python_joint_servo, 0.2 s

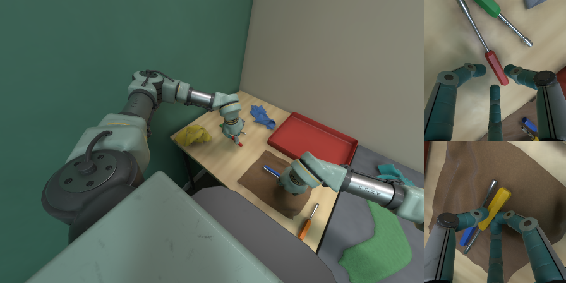R joints 80 19 -102 114 -153 100 72, 458 -36 32, 29 -1 -96, -95 5 -29, 7, tips 0 -20 146, 5 5 146, -6 5 146. L joints 81 53 -99 108 -136 78 31, 526 268 48, 29 -5 -96, 94 -15 30, 32, tips 0 24 146, 21 -12 147, -21 -13 147. Torso joints 362. Base. Camera 85 51 592, 49 41 -77, 64 -77 0
right.servo_j([1.391, 0.331, -1.784, 1.981, -2.679, 1.746, 1.251])
right.gripper.move(0.007)
right.move_thumb(0.000, -0.020, 0.146)
right.move_index(0.005, 0.005, 0.146)
right.move_middle(-0.006, 0.005, 0.146)
left.servo_j([1.416, 0.918, -1.721, 1.890, -2.378, 1.355, 0.538])
left.gripper.move(0.032)
left.move_thumb(0.000, 0.024, 0.146)
left.move_index(0.021, -0.012, 0.147)
left.move_middle(-0.021, -0.013, 0.147)
torso.move(0.362)
base.move(0.000, 0.000, 0.000)

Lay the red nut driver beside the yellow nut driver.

right.servo_j([1.382, 0.334, -1.789, 1.972, -2.681, 1.728, 1.235])
right.gripper.move(0.000)
right.move_thumb(0.000, -0.007, 0.140)
right.move_index(-0.010, -0.006, 0.135)
right.move_middle(0.009, -0.006, 0.135)
left.servo_j([1.393, 0.915, -1.723, 1.865, -2.367, 1.314, 0.492])
left.move_middle(-0.021, -0.012, 0.146)
